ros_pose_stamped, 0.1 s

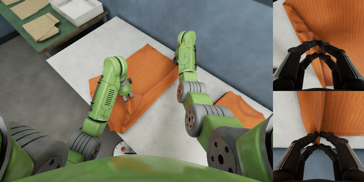R 679 -311 70, 19 -20 -96, 66 75 -2, 0, tips 18 -5 148, 18 10 148, -18 7 148, -18 -8 148. L 387 54 137, -3 -10 -99, 86 50 -8, 0, tips 19 4 147, 18 -11 148, -18 -7 148, -18 7 148. Base. Head 0 63. Camera 96 -1 776, 45 0 -89, 0 -100 0
right_pose: {position: {x: 0.6793, y: -0.3107, z: 0.0703}, orientation: {x: 0.347, y: 0.927, z: -0.059, w: 0.127}}
right_gripper: {position: 0.0000}
right_thumb: {thumb_x: 0.0182, thumb_y: -0.0048, thumb_z: 0.1483}
right_index: {index_x: 0.0184, index_y: 0.0099, index_z: 0.1482}
right_middle: {middle_x: -0.0184, middle_y: 0.0072, middle_z: 0.1478}
right_ring: {ring_x: -0.0184, ring_y: -0.0076, ring_z: 0.1478}
left_pose: {position: {x: 0.3865, y: 0.0542, z: 0.1373}, orientation: {x: 0.499, y: 0.865, z: -0.052, w: 0.010}}
left_gripper: {position: 0.0000}
left_thumb: {thumb_x: 0.0189, thumb_y: 0.0037, thumb_z: 0.1475}
left_index: {index_x: 0.0184, index_y: -0.0110, index_z: 0.1478}
left_middle: {middle_x: -0.0184, middle_y: -0.0074, middle_z: 0.1484}
left_ring: {ring_x: -0.0184, ring_y: 0.0071, ring_z: 0.1481}
base: {forward: 0.0000, left: 0.0000, turn_left: 0.000}
head: {pan: -0.001, tilt: 1.101}

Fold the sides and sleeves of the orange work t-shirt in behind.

right_pose: {position: {x: 0.6896, y: -0.3001, z: 0.0617}, orientation: {x: 0.350, y: 0.927, z: -0.059, w: 0.121}}
right_thumb: {thumb_x: 0.0187, thumb_y: 0.0156, thumb_z: 0.1374}
right_index: {index_x: 0.0184, index_y: -0.0186, index_z: 0.1334}
right_middle: {middle_x: -0.0184, middle_y: -0.0191, middle_z: 0.1328}
right_ring: {ring_x: -0.0184, ring_y: 0.0188, ring_z: 0.1328}
left_pose: {position: {x: 0.4053, y: 0.0733, z: 0.1188}, orientation: {x: 0.537, y: 0.840, z: -0.071, w: -0.033}}
left_thumb: {thumb_x: 0.0189, thumb_y: -0.0154, thumb_z: 0.1367}
left_index: {index_x: 0.0184, index_y: 0.0178, index_z: 0.1329}
left_middle: {middle_x: -0.0184, middle_y: 0.0214, middle_z: 0.1325}
left_ring: {ring_x: -0.0184, ring_y: -0.0215, ring_z: 0.1323}
base: {forward: 0.0000, left: -0.0001, turn_left: 0.000}
